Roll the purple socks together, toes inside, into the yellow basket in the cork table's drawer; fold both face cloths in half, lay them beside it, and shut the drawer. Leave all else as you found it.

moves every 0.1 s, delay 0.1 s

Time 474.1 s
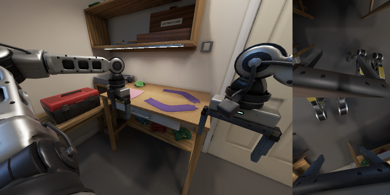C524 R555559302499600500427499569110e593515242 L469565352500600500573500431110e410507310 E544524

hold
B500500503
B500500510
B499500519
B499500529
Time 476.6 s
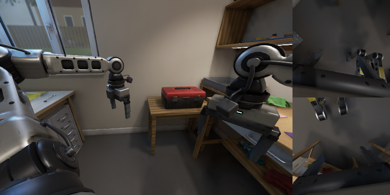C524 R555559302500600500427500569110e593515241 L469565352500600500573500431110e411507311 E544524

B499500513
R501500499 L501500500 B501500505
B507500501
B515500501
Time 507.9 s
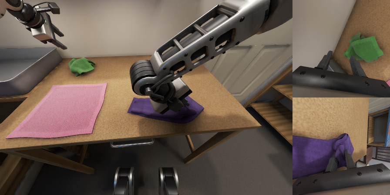C547 R535573307564574522570432524023e560494299 L397542382493575566526566429055e387520278 E500547

hold
hold
hold
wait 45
R493486497498500504500
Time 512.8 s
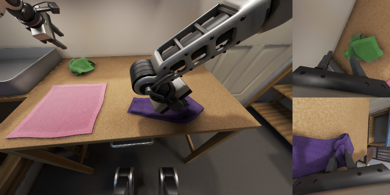C547 R535573307564574522570433524023e560494299 L397542382493575566526566429055e387520278 E500547

R487474496497500509505
R490473498494498514500
R499481501491496519511
R509489505488493524500
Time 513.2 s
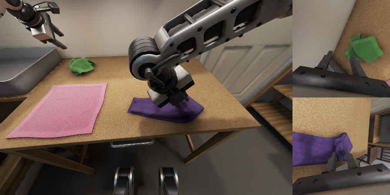C547 R531565306554582519577443528028e567490296 L397542382493574566526566429055e387520278 E500547

R516493507486490527509
R519496508485489529500
R520496508485489530509
R520496509485490530500
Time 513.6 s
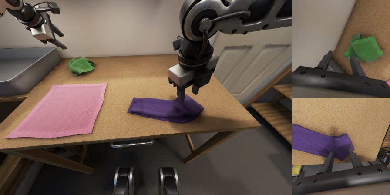C547 R536561309517598505587482547046e596498289 L397542382493574566526566429055e387520278 E500547

R519495508486490527500
R512497505492494517500
R504499502497498506500
R500500500
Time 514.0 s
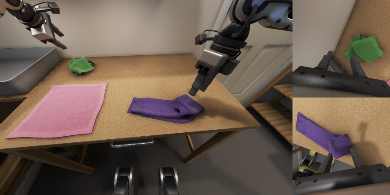C547 R544559312481597487579523557055e613511279 L397542382493575566526566429055e387520278 E500547

hold
hold
hold
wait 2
R501516500500499500500e501502500
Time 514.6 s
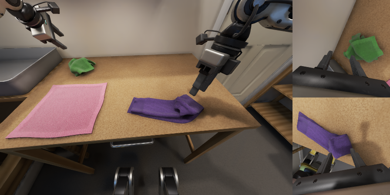C547 R544559312481597486579524557055e613511279 L397542382493575566526566429055e387520278 E500547

R502531501500498500500
R503536501500498500500
R502532500500498500500
R501526500
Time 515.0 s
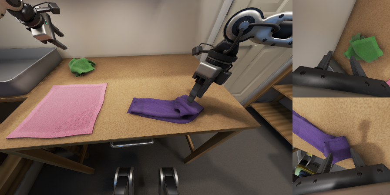C547 R545570313481597486578524558055e614515279 L397543382493574566526566429055e387520278 E500547

R501520500
R500510500
R500503500
R500503500500500500460
